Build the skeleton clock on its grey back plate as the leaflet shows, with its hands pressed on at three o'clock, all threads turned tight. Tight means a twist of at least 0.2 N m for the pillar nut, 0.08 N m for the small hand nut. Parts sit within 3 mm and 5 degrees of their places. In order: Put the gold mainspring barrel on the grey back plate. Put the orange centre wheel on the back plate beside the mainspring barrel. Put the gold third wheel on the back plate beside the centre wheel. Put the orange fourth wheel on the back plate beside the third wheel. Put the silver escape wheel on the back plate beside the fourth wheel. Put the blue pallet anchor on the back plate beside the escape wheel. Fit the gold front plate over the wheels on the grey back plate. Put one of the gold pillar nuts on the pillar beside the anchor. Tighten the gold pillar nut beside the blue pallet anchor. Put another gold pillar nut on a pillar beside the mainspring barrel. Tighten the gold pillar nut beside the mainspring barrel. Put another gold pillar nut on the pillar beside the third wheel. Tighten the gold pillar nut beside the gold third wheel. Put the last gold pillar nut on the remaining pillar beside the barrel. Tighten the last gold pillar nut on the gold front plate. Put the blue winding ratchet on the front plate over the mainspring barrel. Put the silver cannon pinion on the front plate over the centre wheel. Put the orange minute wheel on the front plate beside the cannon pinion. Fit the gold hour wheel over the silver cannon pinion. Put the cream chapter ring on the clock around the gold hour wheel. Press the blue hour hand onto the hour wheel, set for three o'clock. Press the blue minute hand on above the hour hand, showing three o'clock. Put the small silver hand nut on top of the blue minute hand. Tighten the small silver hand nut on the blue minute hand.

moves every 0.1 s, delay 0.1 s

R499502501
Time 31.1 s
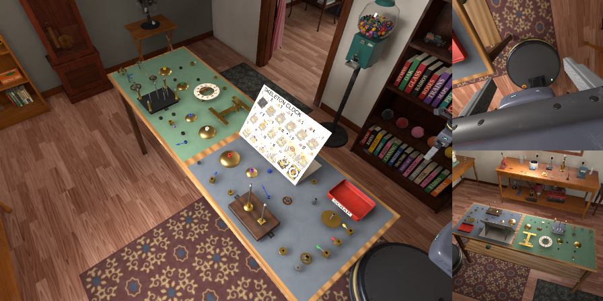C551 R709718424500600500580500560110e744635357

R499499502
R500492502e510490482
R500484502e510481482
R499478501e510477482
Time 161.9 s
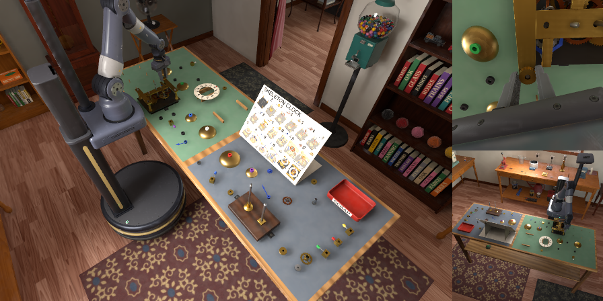C551 R404754605499600501430500429027e384625558

R501501500501533500500
R502501499501514500500
hold
hold
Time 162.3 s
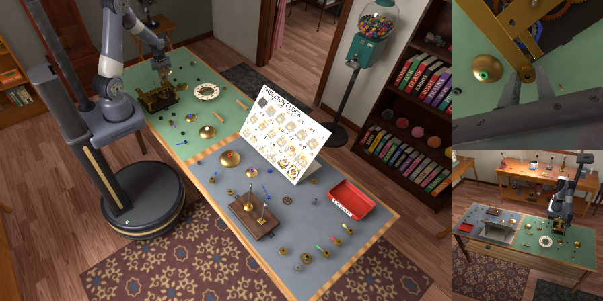C551 R404754606499600502405500470026e383625558

R501501498500519500500
R501501498500535500500
R501501499500527500500
hold
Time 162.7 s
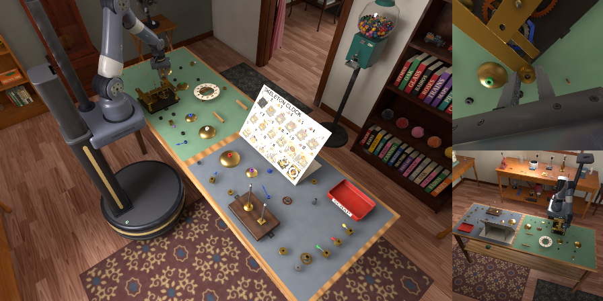C551 R404754606500600502400500496026e383625558

R501501499500502500500
hold
hold
R501501498500501500510
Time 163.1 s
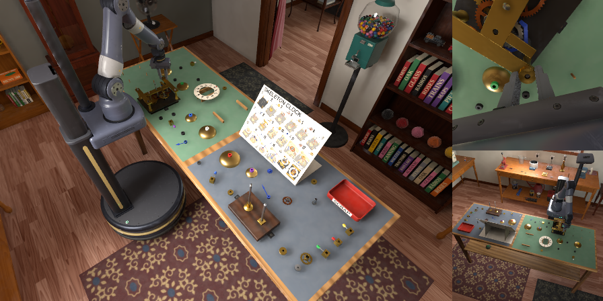C551 R404754606500600502400500503025e383625558

R501501498500501500509
hold
hold
R501499499
R501490499
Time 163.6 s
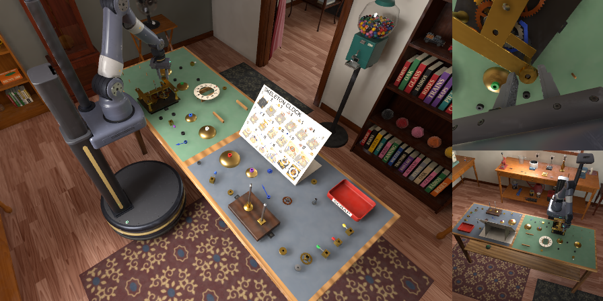C551 R404754606500600502400500504034e383625558

R504480499500499500500
R519478499500497500500
R536482499500494500500
R547491500500492500500
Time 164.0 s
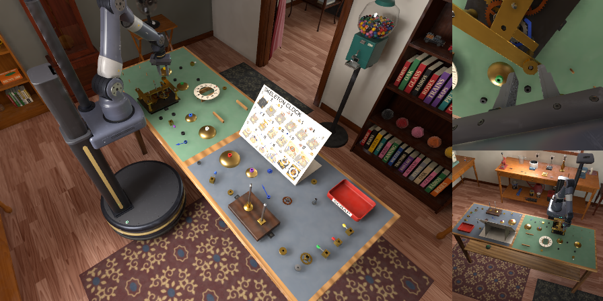C551 R407747606500600502400500502034e382623554

R552499500500490500500
R552506500499490500500
R553509500499491500500
R552511501500491500500
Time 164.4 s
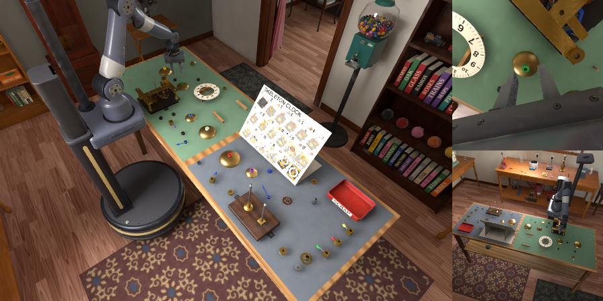C551 R429745606500600501401500489034e392627555

R552511501500491500500
R552511500500491499500
R552511500500491499500
R552511500500491499500
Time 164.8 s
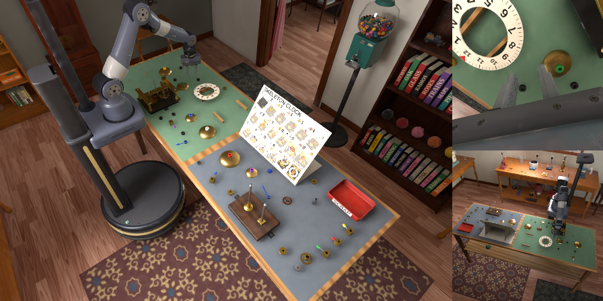C551 R451749607500600501403500476034e406636558

R552511500500491500500
R551510500500490500500
R551510501500491499500
R550510501500491499500
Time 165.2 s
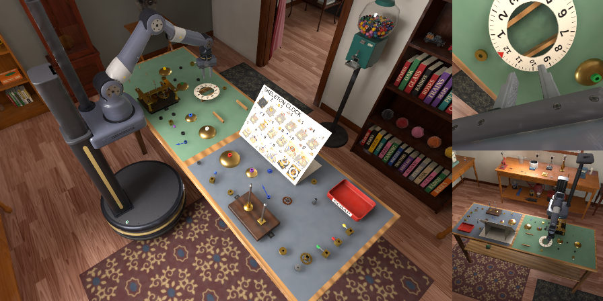C551 R473754607499600500408499462034e420650560

R548510500501491499500
R540509500501493499500
R530506500500495499500
R515503500
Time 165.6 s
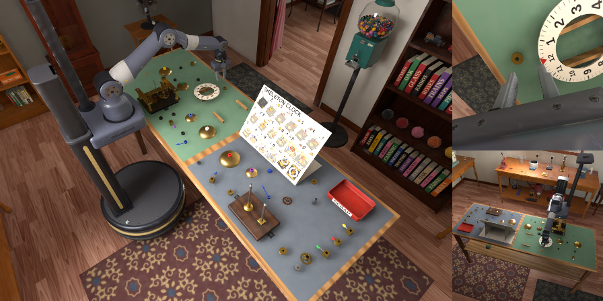C551 R493758608500600501413500451034e431666561

R505501499
hold
hold
hold
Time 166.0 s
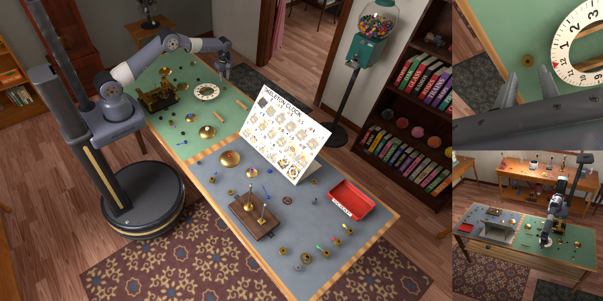C551 R497759608500600500414500449034e433671561

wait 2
R499500499
hold
R500500499
hold
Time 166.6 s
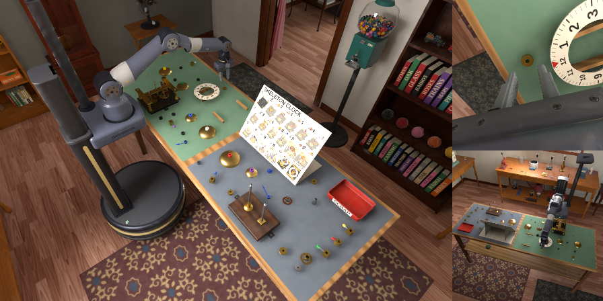C551 R497759608501600500414501449034e432670561

hold
R500511499
R500522500500500501500
R500529500
R499530500
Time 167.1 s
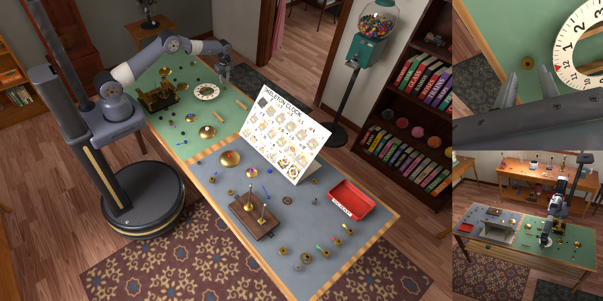C551 R497765609500600500414500449034e433673562

R499525500
R500518500
R500514499
R500512499
